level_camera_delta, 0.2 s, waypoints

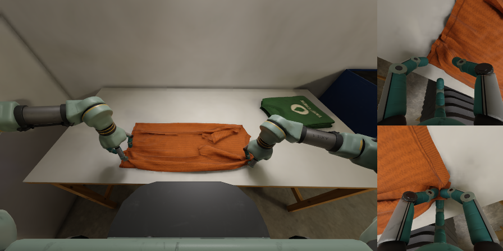R 293 565 281, 0 100 0, 50 0 -86, 5, tips 0 -12 144, 8 3 142, -10 5 143. L -291 505 297, 0 100 0, 49 0 87, 55, tips 0 36 147, 31 -18 146, -31 -18 147. Base. Head 0 48. Camera 1387, 0 74 67, 100 0 0

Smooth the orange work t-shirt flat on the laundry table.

R500500500500500501503t500518489i479489485m522488484 L512522499500500500504t500502500i501499500m499499500 E500500
